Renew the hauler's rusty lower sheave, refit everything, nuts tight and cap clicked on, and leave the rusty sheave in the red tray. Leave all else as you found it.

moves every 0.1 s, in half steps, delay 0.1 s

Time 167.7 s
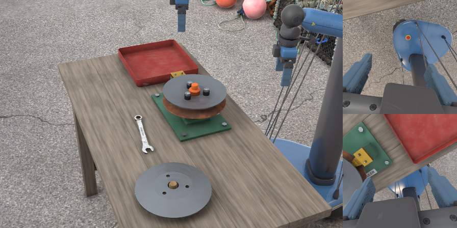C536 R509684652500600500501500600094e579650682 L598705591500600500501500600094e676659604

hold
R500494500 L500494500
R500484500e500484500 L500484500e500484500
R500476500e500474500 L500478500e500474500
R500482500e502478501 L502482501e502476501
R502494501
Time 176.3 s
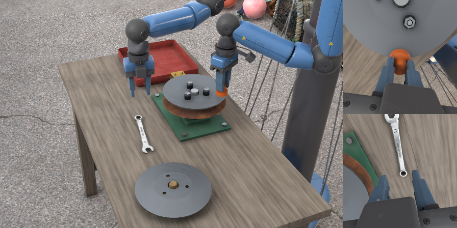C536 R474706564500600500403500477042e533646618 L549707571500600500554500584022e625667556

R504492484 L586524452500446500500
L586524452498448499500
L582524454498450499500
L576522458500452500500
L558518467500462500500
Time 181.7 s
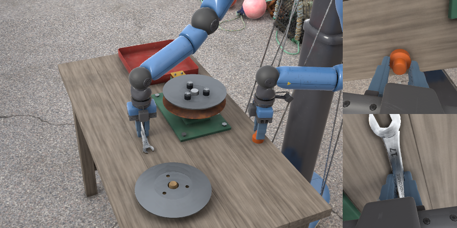C536 R475748562500600500403501476017e529661614 L577741556500600499497501600035e656678560

R498452499e500456500 L502454501e500456500
R500444500e503464504 L502448501e502458501
R500448500e503464504 L500452500e500460500
R502458501e500460500 L500458500e500460500
R502460501e500458500 L500458500e500458500
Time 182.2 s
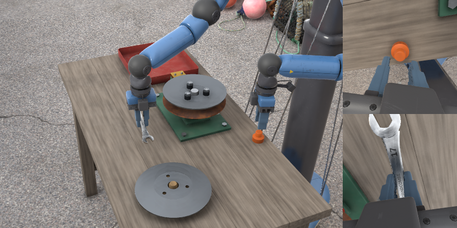C536 R475734562500600500403500476017e530650614 L577729556500600499497501600035e657666560

R500458500e500458500 L500460500e500458500
R500466500e495454497 L500468500e500460500
R500482500e494464495 L502484501e500472500
R500494500
L500500500
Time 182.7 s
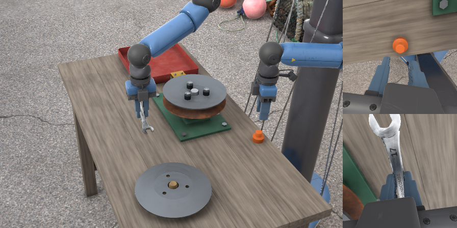C536 R475727562500600500403500476017e529641614 L577721556500600499497501600035e656658560

hold
hold
R502480501500502500500
R509462505500508500500
R528454515500524500500
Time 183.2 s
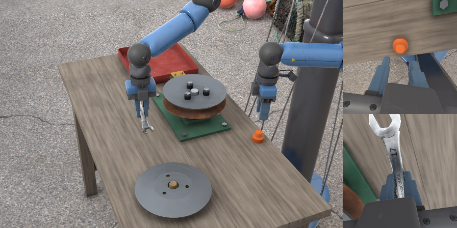C536 R475724562500600500403500477017e531644616 L577721556500600499497501600035e656658560

R549450527500540500500
R568448539500550500500
R580452546501558498500
R588462548501560498500
R590472548501560498500
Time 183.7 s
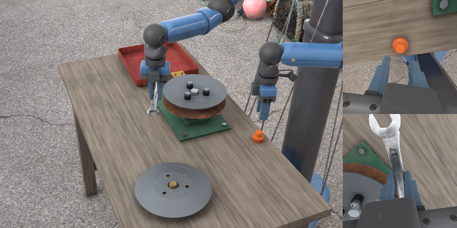C536 R491711572500600500402500521017e549659631 L577721556500600499497501600035e656658560

R591482551501560498500
R592488552501560498500
R595492551500560500500
R595496551500560500500
R594500553499560497500
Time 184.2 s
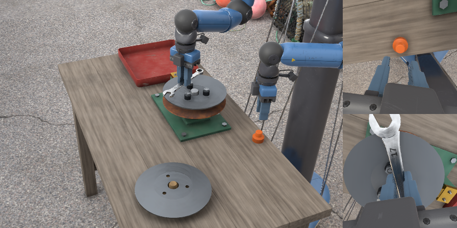C536 R517706586499600500429500570017e568666648 L577721556500600499497501600035e656658560

R594504553499560497500
R592510549501558498500
R584514546501556498500
R567522537500546500500
R547528527500534500500
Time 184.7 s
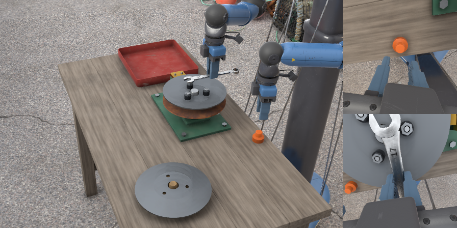C536 R541709600500600500476500597017e582666669 L577721556500600499497501600035e656658560

R527530514501522498500
R509530505
R500518500500502500500
hold
hold
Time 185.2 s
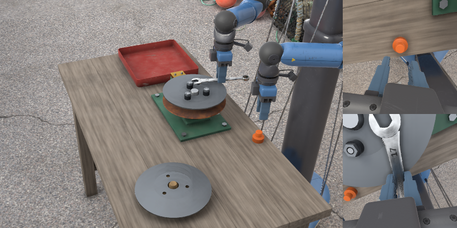C536 R545716602500600500490500599017e584666672 L577721556500600499497501600035e656658560

hold
R498500499
R493500496
R491498495
R490498497
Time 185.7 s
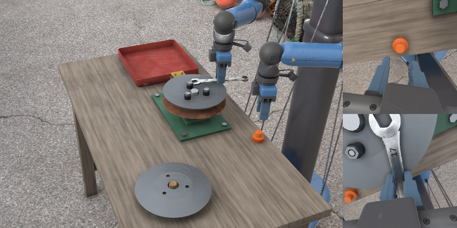C536 R544716602500600500489500599017e583666671 L577721556500600499497501600035e656658560

R488498496
R489498495
R491500495
R490500497
R490498497
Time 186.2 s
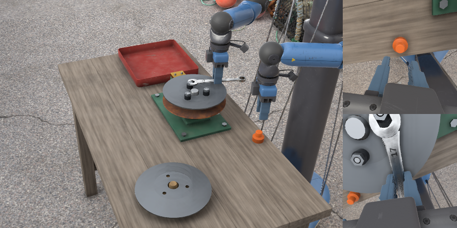C536 R541716601500600500489500599017e582666669 L577721556500600499497501600035e656658560

R491498495
R493498496
hold
hold
R498500512499486502500
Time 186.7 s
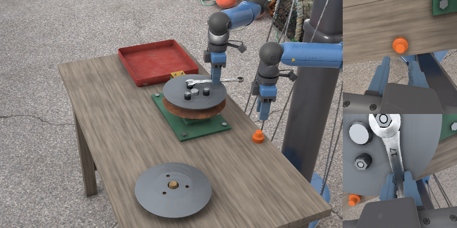C536 R540716600500600500490500599017e582666668 L577721556500600499497501600035e656658560

R493500526500472500500
R488498537500458500500
R484498544500448500500
R477498544500444500500
R474500543502444501500
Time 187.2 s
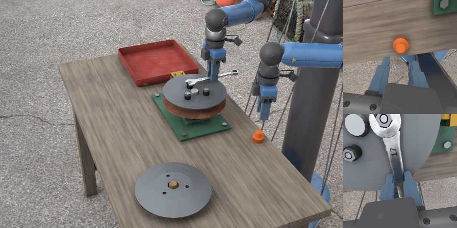C536 R537716609501600499452501587017e587665671 L577721556500600499497501600035e657658560

R474500534502452501500
R478500525502462501500
R486500513502480501500
R497498505502494501500
R505498507
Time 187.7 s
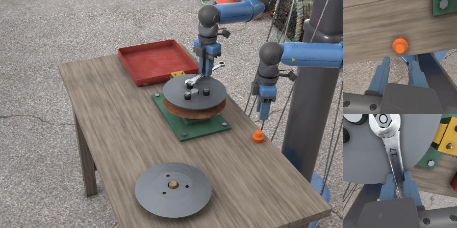C536 R533716615501600499428501569017e589665671 L577721556500600499497501600035e656658560

R511500517
R515500523
R516496526
R511486517500498500500
R505474503500494500500
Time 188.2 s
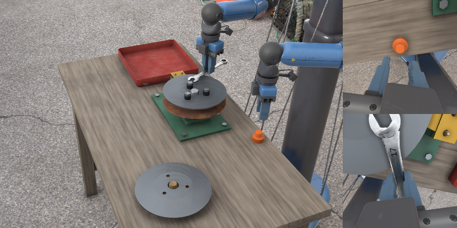C536 R536714620500600499428501569017e594664675 L577721556500600499497501600035e656658560

R506474492500486500500
R508480484500476500500
R516490477500470500500
R521498473500466500500
R518508478500468500500
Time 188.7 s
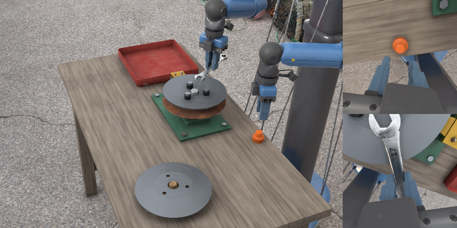C536 R539711615500600500414500550017e591664675 L577721556500600499497501600035e656658560

R512516486500476500500
R505522494500486500500
R501522498
R500514500
hold
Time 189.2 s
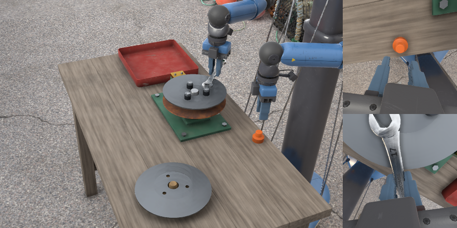C536 R541716613500600500408500539017e590664676 L577721556500600499497501600035e656658560

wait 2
R501498498
R499498493
R497498489
R498500490
R499500488
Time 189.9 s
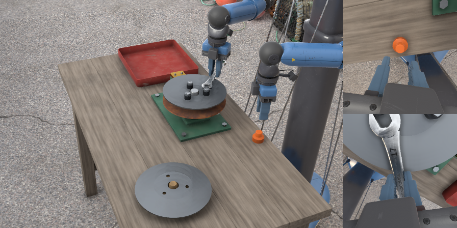C536 R540716612500600500408500540017e589665675 L577721556500600499497501600035e656658560

R499498488
R499498488
R499498488
R500498491
R500500491
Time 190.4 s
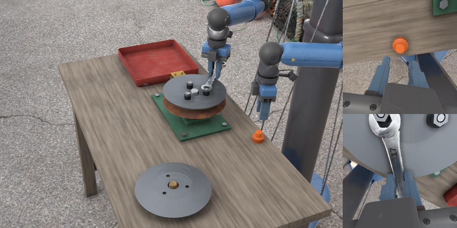C536 R540716609500600500408500540017e587665673 L577721556500600499497501600035e656658560

R500500491498498499500
R500498496
hold
hold
R487498503500486500500
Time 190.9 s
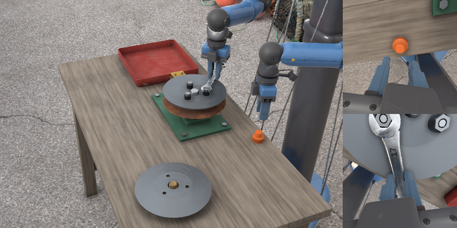C536 R540716608501600500408501540017e586665672 L577721556500600499497501600035e656658560

R474498507500470500500
R463498506500458500500
R454498506499448502500
R450498501499444502500
R450498497499444502500
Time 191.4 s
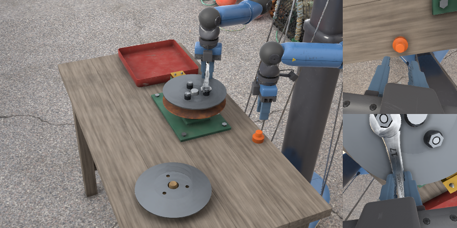C536 R531716609502600500400502501017e584666667 L577721556500600499497501600035e657658560

R457498491499450502500
R466498492499462502500
R483498494499478502500
R496498500
R496498507
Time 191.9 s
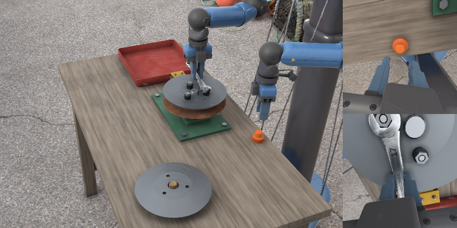C536 R524716608501600500404501471017e581667663 L577721556500600499497501600035e656658560

R492498516499500502500
R487500525
R484498528
R487482516502498501500
R488468501502494501500
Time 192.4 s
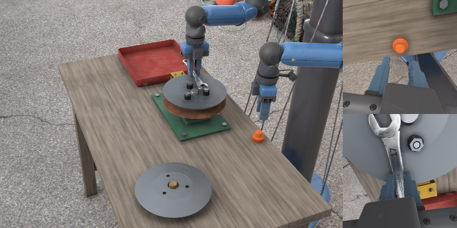C536 R521714613500600500404500471017e582667663 L577721556500600499497501600035e656658560

R469472486500488500500
R446482474500480500500
R423490462500472500500
R410498456500470500500
R420506463500474500500
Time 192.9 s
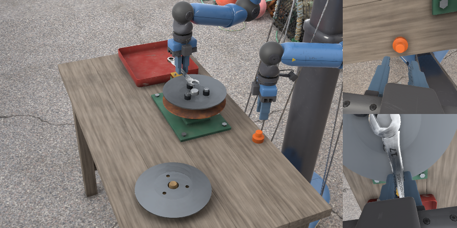C536 R507710607501600500411501454017e572667655 L577721556500600499497501600035e656658560

R441514474500478500500
R471522487499486502500
R491526495
R500516500
R502504501500500500500
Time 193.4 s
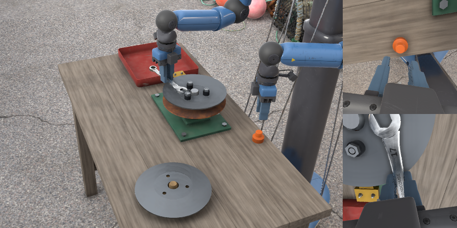C536 R496715601500600500418500442017e561665647 L577721556500600499497501600035e656658560

hold
hold
R501500498
R505498496
R507498495
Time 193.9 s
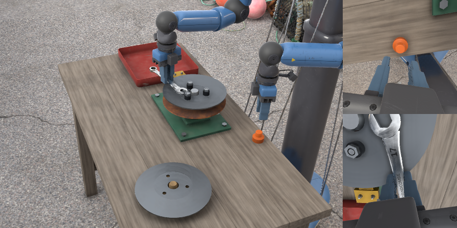C536 R496716601500600500418501442017e561665647 L577721556500600499497501600035e656658560

R510498494
R508500493
R511500492
R508498493
R508498493
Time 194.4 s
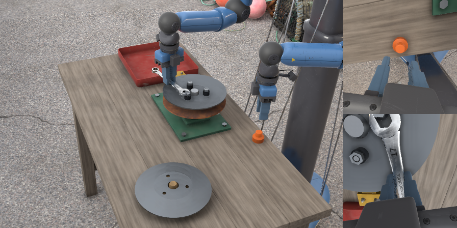C536 R499716599500600500418500442017e562665647 L577721556500600499497501600035e656658560

R508498493
R511498492
R512500490
R512500490
hold
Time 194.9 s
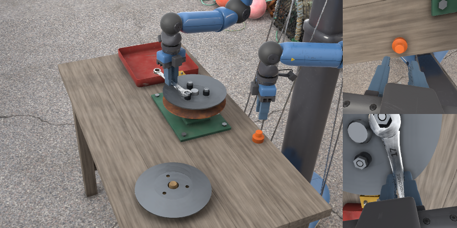C536 R500716598500600500418500442017e562666647 L577721556500600499497501600035e656658560

hold
hold
R492498489498486499500 L489496508500518500495
R481498479500472500500 L481492515500538500500
R474498471500458500500 L470488518500560500500
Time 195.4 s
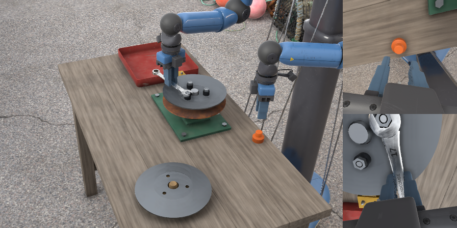C536 R499716596501600501424501435017e560665645 L575720558500600499511501599035e655659558

R472498463499448502500 L461486523502580501500
R473498457497444501500 L454484528502588501500
R476498454498444499500 L453484530501590498500
R484498458498450499500 L455484531501592498500
R491498466497462501500 L456484529500592500500
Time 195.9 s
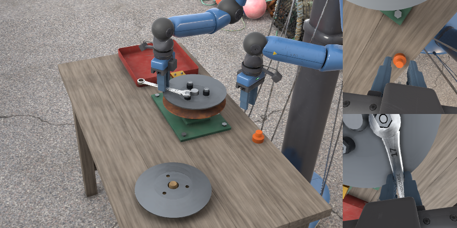C536 R492716586501600501465501406017e552662638 L562716565500600500581500559030e642663554

R496496482497478501500 L458484530502592501500
R498496495 L457484532502592501500
R491498500 L455484531500592500500
R481498502 L455484531500592500500
R470498501500500500500 L455486531500592500500
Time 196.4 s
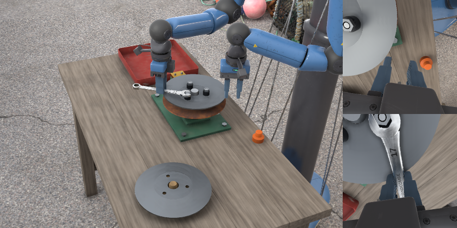C536 R490716584500600500474500403017e550661636 L550712574500600500597500475030e627667555

R469496500 L452488532500592500500
R480484499 L452492532500590500500
R495474497500504500500 L454494533502590501500
R497478492500516500500 L457498532502592501500
R494488481500528500500 L458502530500588500500
